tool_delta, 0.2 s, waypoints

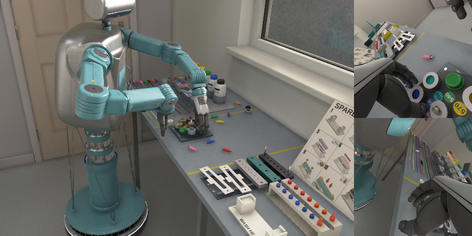R -49 653 1189, 0 100 0, 0 0 100, 42, tips 15 18 124, 24 75 125, 7 75 125. L 110 681 1267, 0 100 0, -31 0 95, 44, tips 15 -17 124, 24 -76 125, 7 -76 125. Base. Camera 725, 1 45 89, 100 -1 0

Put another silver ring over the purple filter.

R500500500500500500499t500500500i500500500m500500499 L495506483500500499511t500505500i500494500m500494500
